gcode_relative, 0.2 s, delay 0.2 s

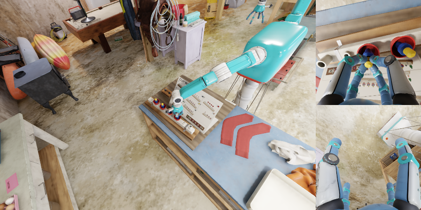R 310 -374 1235, 1 1 -100, 1 100 1, 126, tips 0 -73 123, 72 0 123, 0 72 123, -72 0 123. L 205 802 974, 2 0 -100, 82 58 1, 11, tips 0 13 122, 12 0 123, 0 -11 123, -12 0 123. Base. Camera -217 1211 1849, 54 -32 -78, -65 -75 -14

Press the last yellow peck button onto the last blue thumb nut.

T2 G91 G1 X0.4 Y0.3 Z-5.2 A0.0 B0.0 C0.0 S0.0
